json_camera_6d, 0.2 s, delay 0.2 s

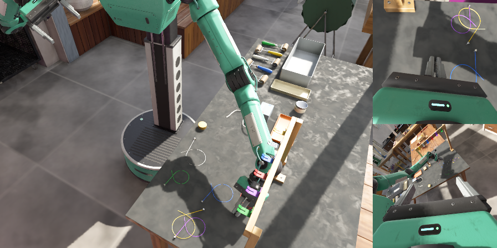R -402 -317 878, 77 64 6, -61 76 -23, 110. L 183 319 976, -49 84 23, -70 -53 47, 6. Camera 945, 0 -68 -73
{"right": {"position": [-0.402, -0.317, 0.878], "rotation": [0.188, -0.143, -0.972, -0.611, 0.757, -0.230], "gripper": 0.110}, "left": {"position": [0.183, 0.319, 0.976], "rotation": [-0.518, -0.071, -0.852, -0.703, -0.532, 0.472], "gripper": 0.006}}

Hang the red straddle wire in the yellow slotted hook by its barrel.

{"right": {"position": [-0.401, -0.317, 0.878], "rotation": [0.188, -0.144, -0.972, -0.611, 0.757, -0.231], "gripper": 0.110}, "left": {"position": [0.181, 0.311, 0.967], "rotation": [-0.519, -0.079, -0.851, -0.709, -0.516, 0.480], "gripper": 0.000}}
